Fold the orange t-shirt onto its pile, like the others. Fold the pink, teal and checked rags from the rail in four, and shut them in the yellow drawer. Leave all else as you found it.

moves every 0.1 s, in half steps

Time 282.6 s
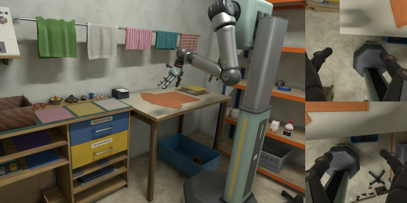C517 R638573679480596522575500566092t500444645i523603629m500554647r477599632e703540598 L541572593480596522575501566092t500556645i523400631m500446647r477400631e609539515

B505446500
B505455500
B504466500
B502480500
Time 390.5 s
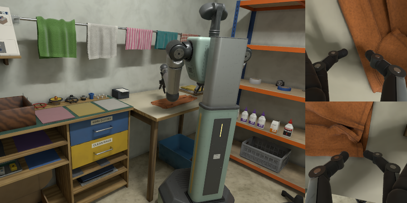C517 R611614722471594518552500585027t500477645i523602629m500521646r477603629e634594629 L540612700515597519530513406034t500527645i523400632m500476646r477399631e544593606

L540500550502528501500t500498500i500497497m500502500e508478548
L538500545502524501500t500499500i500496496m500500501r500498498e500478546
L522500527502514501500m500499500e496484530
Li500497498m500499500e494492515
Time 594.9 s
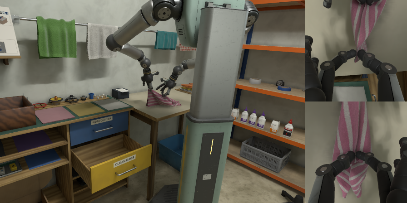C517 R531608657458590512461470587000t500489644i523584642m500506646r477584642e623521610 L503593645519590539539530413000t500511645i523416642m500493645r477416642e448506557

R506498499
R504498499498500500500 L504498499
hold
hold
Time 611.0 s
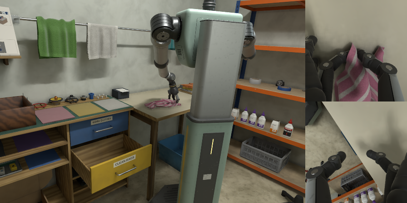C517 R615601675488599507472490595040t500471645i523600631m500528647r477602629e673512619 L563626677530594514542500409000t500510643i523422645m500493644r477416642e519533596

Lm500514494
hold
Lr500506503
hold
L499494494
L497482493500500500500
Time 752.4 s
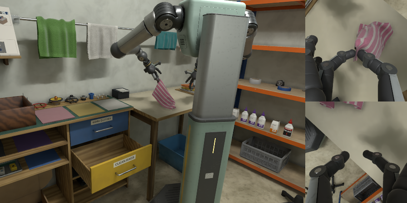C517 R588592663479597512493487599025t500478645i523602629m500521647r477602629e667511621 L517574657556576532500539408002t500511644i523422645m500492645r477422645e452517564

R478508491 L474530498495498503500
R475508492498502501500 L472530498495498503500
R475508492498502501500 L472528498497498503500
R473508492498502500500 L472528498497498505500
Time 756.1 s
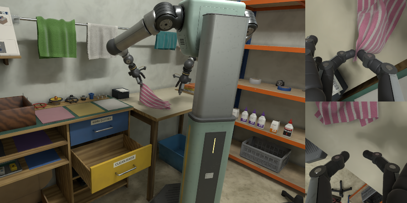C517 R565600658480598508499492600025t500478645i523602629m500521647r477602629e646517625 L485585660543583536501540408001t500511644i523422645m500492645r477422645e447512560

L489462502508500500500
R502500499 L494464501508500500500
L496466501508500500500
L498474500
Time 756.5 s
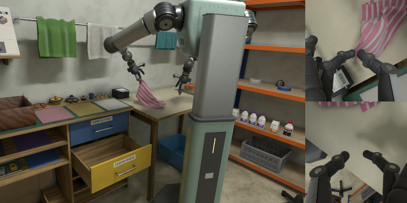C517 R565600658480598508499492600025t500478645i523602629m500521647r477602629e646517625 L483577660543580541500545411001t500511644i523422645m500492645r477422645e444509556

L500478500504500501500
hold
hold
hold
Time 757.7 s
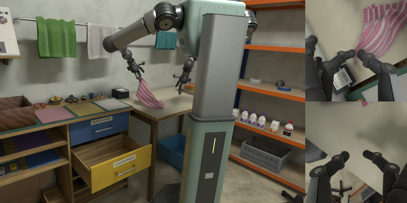C517 R565600658480598508499492600025t500478645i523602629m500521647r477602629e646517625 L482574660543580543500547412001t500511644i523422645m500492645r477422645e443508555

hold
hold
R487498501500498502500
R472500504500496502500
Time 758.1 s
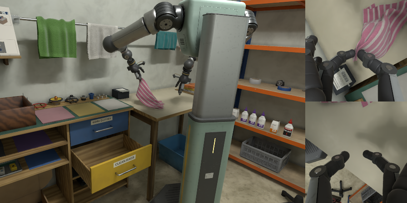C517 R564600658480598508499492600025t500478645i523602629m500521647r477602629e645518625 L482574660543580543500547412001t500511644i523422645m500492645r477422645e443508555

R458502505500494502500
R449504507501492504500
R447508508501492504500 L500498498
R451510507501492504500
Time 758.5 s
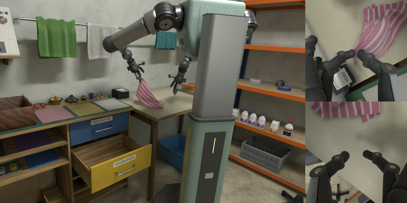C517 R553602660477597507494492599025t500478645i523602629m500521647r477602629e636518626 L482574661543580543500547412001t500511644i523422645m500492645r477422645e443508555

R454512504501492504500
R454516504501492504500
R456518502501492504500
R458518503501492504500
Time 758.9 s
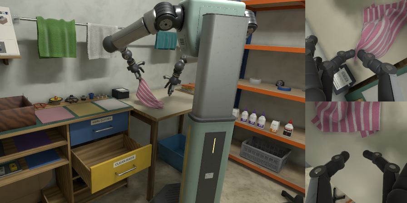C517 R543605661474596505488491599025t500478645i523602629m500521647r477602629e626518626 L482574661543580543500547412001t500511644i523422645m500492645r477422645e443508555

R460518503499492504500
R461520501497492503500
R463526500495492503500
R466534498493494503500
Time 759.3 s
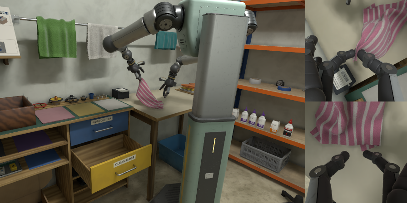C517 R533611662472596502482493598025t500478645i523602629m500521647r477602629e614518624 L482574660543580543500547412001t500511644i523422645m500492645r477422645e443508555

R470534497491496502500
R472534496493496503500
R479532493494496501500
R489520493496496499500
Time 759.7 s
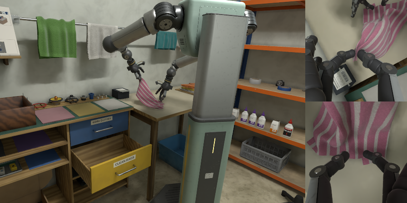C517 R527619662471596495478499598025t500478645i523602629m500521647r477602629e595514619 L482574661543580543500547412001t500511644i523422645m500492645r477422645e443508555

R497504497
R507498497502500500500e487496495
Re509504504
hold
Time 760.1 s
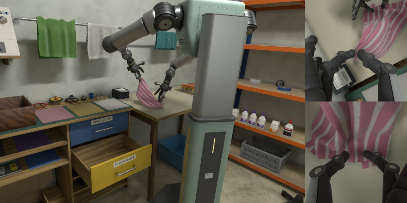C517 R526620662471595495477498597025t500478645i523602629m500521647r477602629e587512616 L482574660543579543500547412001t500511644i523422645m500492645r477422645e443508555

hold
hold
hold
hold
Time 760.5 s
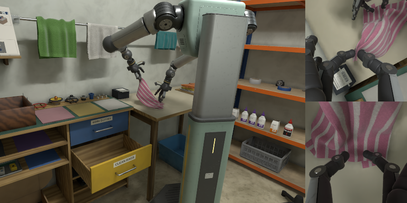C517 R526620662471596495477498597025t500478645i523602629m500521647r477602629e587512616 L482574660543579543500547412001t500511644i523422645m500492645r477422645e443508555

hold
hold
hold
hold
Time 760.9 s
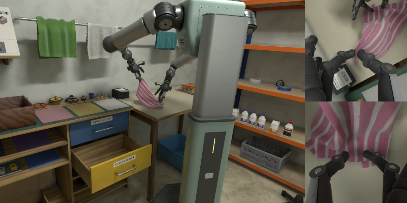C517 R526620662471595495477498597025t500478645i523602629m500521647r477602629e587512616 L482574661543580543500547412001t500511644i523422645m500492645r477422645e443508555

hold
hold
hold
hold
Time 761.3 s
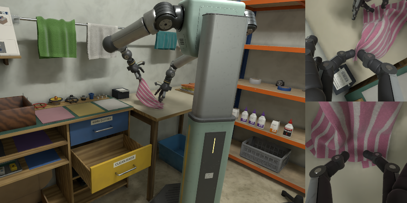C517 R526620662471596495477498597025t500478645i523602629m500521647r477602629e587512616 L482574660543579543500547412001t500511644i523422645m500492645r477422645e443508555

hold
hold
hold
hold
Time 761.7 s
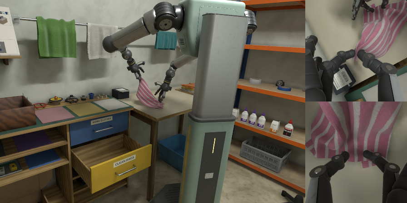C517 R526620662471596495477498597025t500478645i523602629m500521647r477602629e587512616 L482574661543580543500547412001t500511644i523422645m500492645r477422645e443508555

hold
R508502494
R509506496500502502500
R509510498
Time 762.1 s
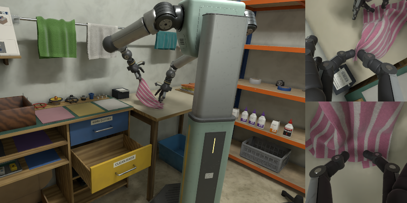C517 R527621663470595495478498597025t500478645i523602629m500521647r477602629e586512615 L482574661543580543500547412001t500511644i523422645m500492645r477422645e443508555

R511514496498500500500e502506499 Le503500507
R514516493496500499500e501502494
R521522482494498499500e497506487
R526530477492498498500
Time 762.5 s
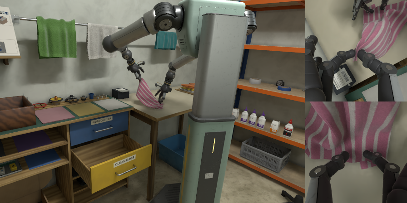C517 R527624663469595494478499598025t500478645i523602629m500521647r477602629e586513614 L482574660543580543500547412001t500511644i523422645m500492645r477422645e443508555

R516510492
R509500498
hold
hold
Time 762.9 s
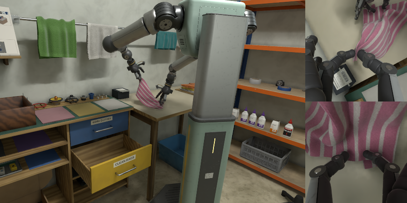C517 R528626663469595493477500597025t500478645i523602629m500521647r477602629e586514613 L482574661543580543500547412001t500511644i523422645m500492645r477422645e443508555

hold
hold
hold
R505498495
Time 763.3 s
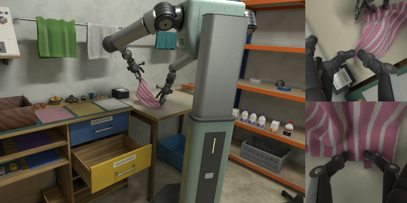C517 R528626663470595493477500597025t500478645i523602629m500521647r477602629e586514613 L482574660543579543500547412001t500511644i523422645m500492645r477422645e443508555

R505500495
R504500493
R501500494
R501500494
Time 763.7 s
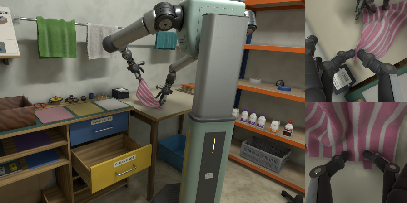C517 R528627663470595493477500597025t500478645i523602629m500521646r477602629e585515612 L482574660543580543500547412001t500511644i523422645m500492645r477422645e443508555

R504500493
hold
Rm500501501
hold
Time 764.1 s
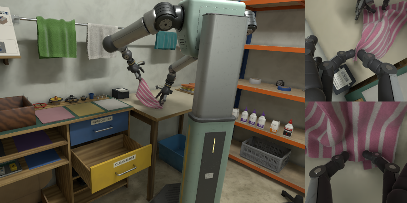C517 R528627663470595493477500597024t500478645i523602629m500520646r477602629e585515612 L482574660543580543500547412001t500511644i523422645m500492645r477422645e443508556

hold
hold
Rt500502500
Rt500503499m500498500
Rt500508498i500497503m500491498r500498502
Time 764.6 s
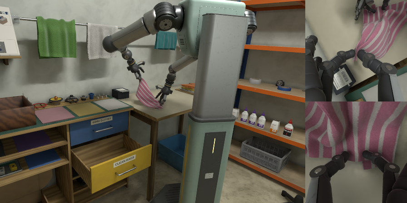C517 R528627663469595493477500597022t500479645i523602629m500519646r477602629e585515612 L482574660543580543500547412001t500511644i523422645m500492645r477422645e443508556

Rt500512496i500494505m500484494r500496504
R504500491t500512496i500494505m500483494r500494505
Rt500510496i500494505m500487495r500494505
Rt500504499i500494505m500497500r500494505
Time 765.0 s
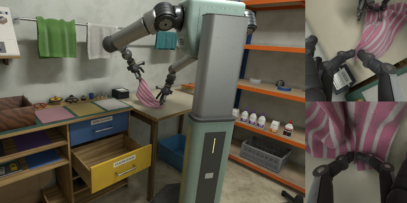C517 R528627662470595493477500597000t500488642i523597634m500506642r477597633e585516612 L482574661543579543500547412001t500511644i523422645m500492645r477422645e443508555

R505498495t500500501i500494505m500502502r500493505
R505500495t500498502i500496503m500505503r500493505
Ri500500499
Rt500500501i500503498m500502501r500497502
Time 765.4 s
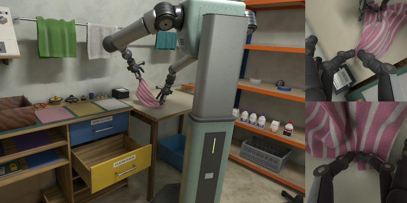C517 R528627662470595493477500597003t500488643i523591638m500509644r477590639e585516612 L482574660543580543500547412001t500511644i523422645m500492645r477422645e443508555

Rt500502500i500501499m500498500r500497502
Rt500503500i500496503m500496499r500496502
Rt500507498i500497502m500490496r500495503
R505500495t500509497i500499500m500488495r500495503
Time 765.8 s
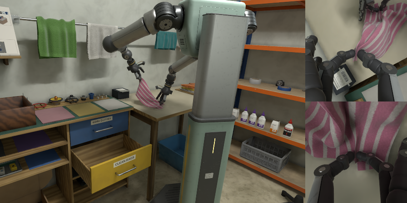C517 R528627662470595493477500597000t500489643i523588641m500507644r477588640e585516612 L482574660543580543500547412001t500511644i523422645m500492645r477422645e443508556

Ri500501499r500494504
Ri500501499m500488495
R506498493t500509497r500495503
Rr500497502
Rm500487494
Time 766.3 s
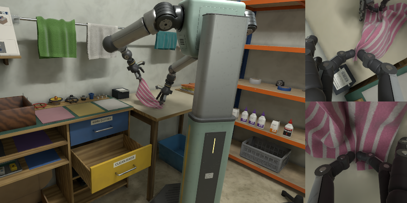C517 R528627663470595493477500597000t500490643i523584643m500507644r477587641e585516612 L482574660543580543500547412001t500511644i523422645m500492645r477422645e443508556

hold
Rt500509496r500499501
Rm500486494r500499500
Rr500500499
Rr500502499
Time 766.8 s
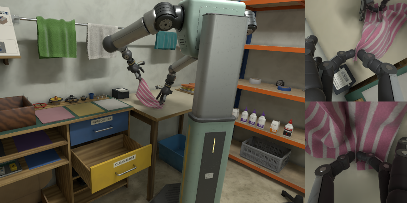C517 R528627663470595494477499597000t500490643i523584643m500507644r477586642e585516612 L482574660543580543500547412001t500511644i523422645m500492645r477422645e443508556

hold
hold
R508492494500502502500
R508486494502500500500 L504498499
R508480494502500500500e506490512 L507498497
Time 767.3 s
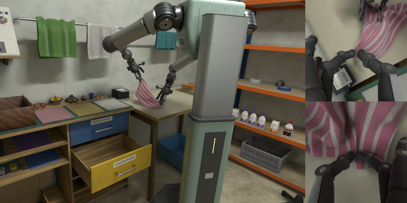C517 R528626663469595495478498597000t500490643i523584643m500507644r477587641e585515613 L482574661543580543500547412001t500511644i523422645m500492645r477422645e443508556

R508484481500498500500t500506498i500504497m500492497r500501499e525498518
R511486478500498500500t500503500m500496499e559512530 L505498495
R511468498504498501500i500505497r500502499e577518532 L505498497500502500500
R514462511506500501500i500506496e562514523 L507498497
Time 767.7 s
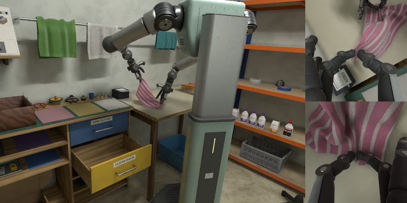C517 R529622662469595497478496597001t500490644i523585643m500508645r477586642e597517619 L483574660543579543500547412001t500511644i523422645m500492645r477422645e443508555

R511468507506500501500t500504499m500495498r500505497 L507498497
R509470498506500501500m500494498 L505498495502498500500
R513462499508500500500 L508498494
R521458499510500500500 L512498491501496502500
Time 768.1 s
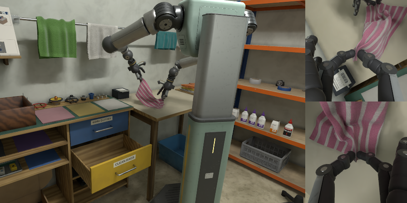C517 R532615663470595502477491597001t500490644i523586642m500508645r477590640e610519622 L484574660543579544501548412001t500511644i523422645m500492645r477422645e443509554

R527458498510502500500t500505498 L514496491503494505500
R531462499511502498500 L516496492503494505500
R533464498511502498500 L517498490501494504500
R533466498511502498500 L515498489501494504500
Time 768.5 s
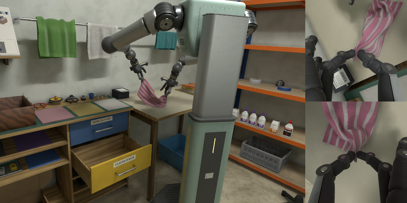C517 R537608662470595509479485596000t500490644i523586642m500508646r477590640e623520624 L486574658538580546503549413001t500511644i523422645m500492645r477422645e442510552

R535466498511502498500 L513498489503494505500
R537464498511502498500 L515498487503494505500
R541468499511500498500 L517498488501494506500
R541470499511500498500 L519498488501494506500
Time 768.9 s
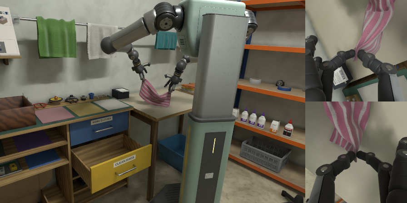C517 R546600662472594518479476595000t500490644i523586642m500508646r477590639e635520625 L489574656532581549505550414001t500511644i523422645m500492645r477422645e442510549

R541470499511502498500 L519498490503494505500
R541468499511502498500 L517498490503492505500
R541468499511502498500e543486502 L517498490501492504500
R541470499511502498500e541484501 L517498488501494506500
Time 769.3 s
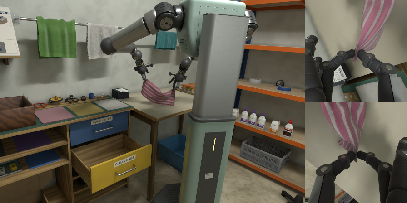C517 R554594663473593526481469593000t500490644i523586642m500508646r477590639e645518625 L493574654527581552508552415001t500511644i523422645m500492645r477422645e442511548

R539470501511502498500 L519498490501494506500
R538470503511502498500 L520498492503492507500
R538470503511502498500 L520498492502490509500
R537470500513502499500m500493497 L520498492500490508500
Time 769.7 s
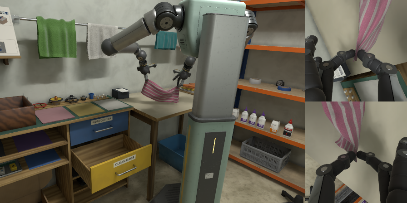C517 R561588663474591532481462591000t500490644i523586642m500508646r477590639e653516624 L496574652520582554510553416001t500511644i523422645m500492645r477422645e443512548

R539470501513502499500 L522496495500490508500
R538472503513502499500 L522498495502490509500
R538474503513502499500 L522498495502490509500
R540472503513502499500 L522498493500490508500
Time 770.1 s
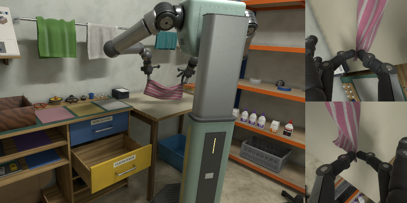C517 R571582664476587542482453587000t500490644i523586642m500508646r477590639e662513622 L500574652510582556514555417001t500511644i523422645m500492645r477422645e445515551

R538472503513502497500 L522496495500490508500
R536474502511502496500 L522496495502490509500
R534478502511502498500e530484495 L521496497502492509500
R528482502508502500500 L517498498501492506500
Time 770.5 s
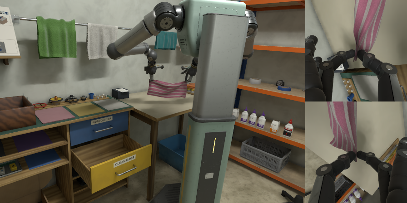C517 R578577666478584550483446583000t500490644i523586642m500508646r477590639e669510620 L505573651501582557516556419001t500511644i523422645m500492645r477422645e449518555

R522486503506502499500 L513498497501494504500
R512490501504500499500 L507498497
R505494497 L503498497
hold
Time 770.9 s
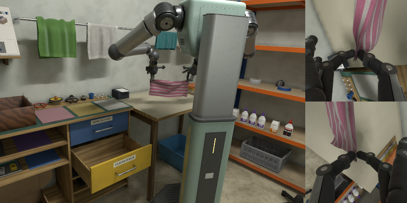C517 R581575666478583552483444581000t500490644i523586642m500508646r477590639e672509619 L506573651499582557517557419001t500511644i523422645m500492645r477422645e451519557

R500498498
hold
hold
hold
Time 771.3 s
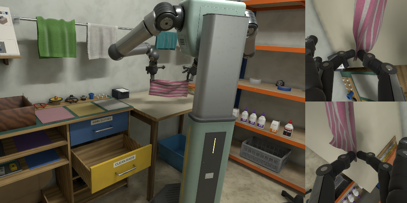C517 R581575666478583552483444581000t500490644i523586642m500508646r477590639e672509619 L506573651499582557517557419001t500511644i523422645m500492645r477422645e451519557

L500500498
hold
hold
hold
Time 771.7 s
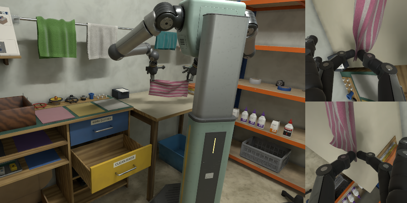C517 R581575666478583552483444581000t500490644i523586642m500508646r477590639e672509619 L506574651499582557517557419001t500511644i523422645m500492645r477422645e451519557

hold
hold
Re496520489
Re495544476
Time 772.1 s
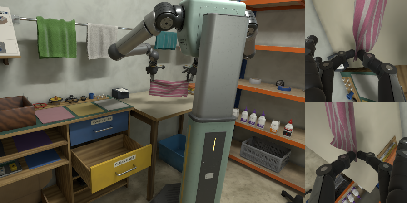C517 R580575666478583552483444581000t500490644i523586642m500508646r477590639e672511619 L506574651499582557517557419001t500511644i523422645m500492645r477422645e451519557

Re491556467
R502498499e488558462
Re485558459
R502500499502502500500e480558461
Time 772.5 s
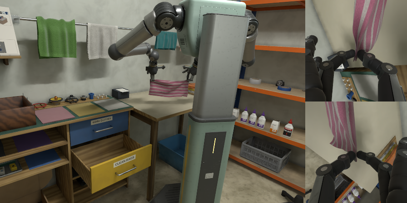C517 R580575666478583552483445581000t500490644i523586642m500508646r477590639e670523610 L506574651499582557517557419001t500511644i523422645m500492645r477422645e450519556

Re477558458
Re469558456
Re465554455
R502500499e461552454
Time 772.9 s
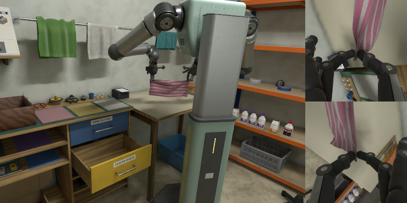C517 R580575666478582552483444581000t500490644i523586642m500508646r477590639e664535601 L506574651499582557517557419001t500511644i523422645m500492645r477422645e451519557

Re457550449
R503498497e452548450
Re450542451
R500498498e450538451
